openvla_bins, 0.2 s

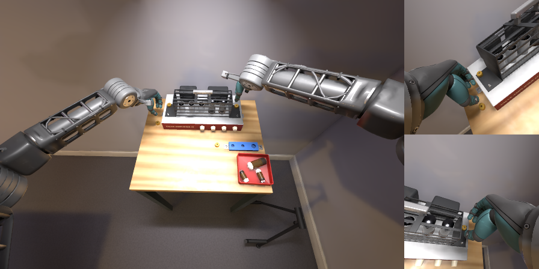R 146 -161 658, -10 49 87, 31 -81 49, 29, tips 15 25 124, 23 68 125, 7 69 126, -10 40 66. L -201 -113 719, 9 52 85, -19 84 -50, 29, tips 15 -25 125, 23 -68 125, 7 -69 125, -10 -40 66. Head 1 59. Camera 650, 0 -51 -86

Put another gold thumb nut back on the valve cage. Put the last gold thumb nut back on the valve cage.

112 151 108 129 121 117 76 128 128 128 128 128 128 128 128 128 128 128 128 120 148 143 127 116 109 76 128 128 128 128 128 128 128 128 128 128 128 128 128 128
